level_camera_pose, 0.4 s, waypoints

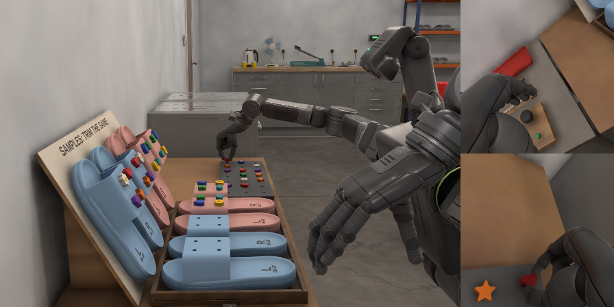R -13 408 1610, 0 100 -1, -82 1 58, 7, tips 15 32 124, 15 63 125, 6 45 63, -10 42 56, -22 42 51. L 162 246 494, 0 100 0, 100 0 2, 96, tips 15 12 123, 21 -106 124, 4 -106 125, -13 -107 122, -28 -104 102. Base. Camera 432, 0 24 97, 100 0 0
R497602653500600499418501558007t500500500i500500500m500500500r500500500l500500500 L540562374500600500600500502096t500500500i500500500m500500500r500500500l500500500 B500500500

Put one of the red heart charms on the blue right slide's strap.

R495591637500600499418501558000t500507498i501492498m500500501r500501500l501499500
